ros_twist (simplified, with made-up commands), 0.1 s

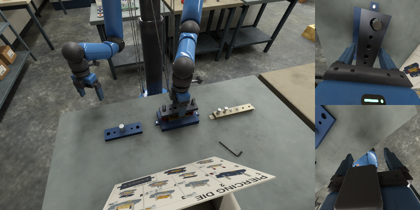R 428 -416 116, 6 -4 -100, -50 -87 0, 94. L 591 -25 94, 1 0 -100, 100 2 1, 70. Base. Camera 996 -209 645, -62 13 -77, 24 97 -3

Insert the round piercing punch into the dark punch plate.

right_twist: {linear: {x: 0.000, y: 0.000, z: 0.000}, angular: {x: 0.00, y: 0.00, z: 0.00}}
right_gripper: {position: 0.094}
left_twist: {linear: {x: 0.004, y: 0.000, z: 0.092}, angular: {x: 0.00, y: 0.00, z: 0.00}}
left_gripper: {position: 0.036}
cmd_vel: {linear: {x: 0.000, y: 0.000}, angular: {z: 0.00}}
